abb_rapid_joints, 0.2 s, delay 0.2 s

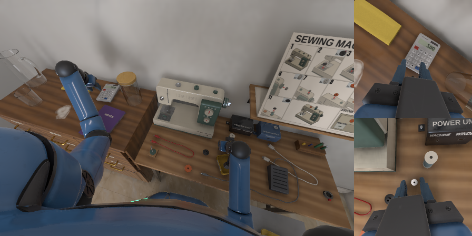R joints -6 -9 124 0 -85 1, 475 -176 51, 51 5 -86, 9 -100 0, 36. L joints 40 40 90 9 -100 -14, 588 598 228, 46 19 -87, 37 -93 0, 36. Torso joints 560. Base. Camera 102 15 757, 57 12 -81, 20 -98 0
T_ROB_R: MoveAbsJ [-5.9,-8.9,124.3,-0.3,-84.8,0.6], vmax, fine, tool0;
T_ROB_R: g_MoveTo 35.9;
T_ROB_L: MoveAbsJ [40.0,39.6,89.8,9.0,-100.4,-14.2], vmax, fine, tool0;
T_ROB_L: g_MoveTo 36.3;
Set_torso [560.4];
Set_base [0.0,0.0,0.0];

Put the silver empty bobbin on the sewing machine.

T_ROB_R: MoveAbsJ [-5.9,-9.1,118.7,-0.2,-79.0,0.5], vmax, fine, tool0;
Set_base [-0.1,0.0,0.0];
